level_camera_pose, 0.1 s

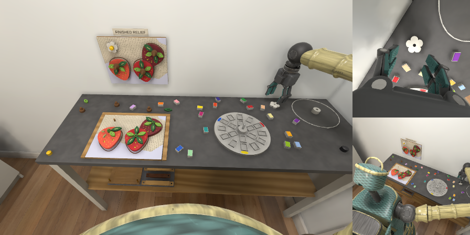R 526 540 677, 0 100 -1, 36 -1 -93, 68. Base. Head -8 46. Camera 612, 0 72 69, 100 0 0
R632635419500600499536499407068 B500500500 E500500

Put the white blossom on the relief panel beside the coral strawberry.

R637638421500600500536500407068
